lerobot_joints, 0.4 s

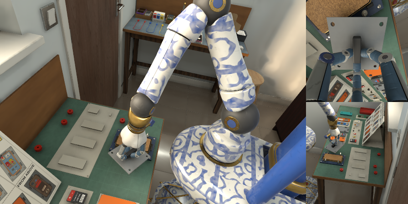R joints 25 32 52 137 -60 27 -53, 372 129 86, 10 6 -99, -64 77 -2, 18, tips 0 -15 146, 13 8 146, -18 11 145. Torso joints 543. Base. Camera 213 526 737, 18 -72 -66, -93 -35 13
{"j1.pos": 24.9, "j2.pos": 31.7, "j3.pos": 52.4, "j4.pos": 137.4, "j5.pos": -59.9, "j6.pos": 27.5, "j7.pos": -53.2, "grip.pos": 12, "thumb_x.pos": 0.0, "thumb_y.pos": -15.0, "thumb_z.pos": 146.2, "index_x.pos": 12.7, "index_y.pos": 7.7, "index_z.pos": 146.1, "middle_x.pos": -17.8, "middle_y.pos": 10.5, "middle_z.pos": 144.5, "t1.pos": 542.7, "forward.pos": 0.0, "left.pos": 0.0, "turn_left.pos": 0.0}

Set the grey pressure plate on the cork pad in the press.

{"j1.pos": 30.8, "j2.pos": 31.0, "j3.pos": 45.7, "j4.pos": 131.6, "j5.pos": -44.1, "j6.pos": 32.2, "j7.pos": -36.9, "grip.pos": 2, "thumb_x.pos": 1.0, "thumb_y.pos": 1.0, "thumb_z.pos": 137.2, "index_x.pos": -3.3, "index_y.pos": -10.3, "index_z.pos": 132.1, "middle_x.pos": -7.7, "middle_y.pos": 3.5, "middle_z.pos": 139.5, "t1.pos": 542.7, "forward.pos": -0.1, "left.pos": -0.1, "turn_left.pos": 0.0}
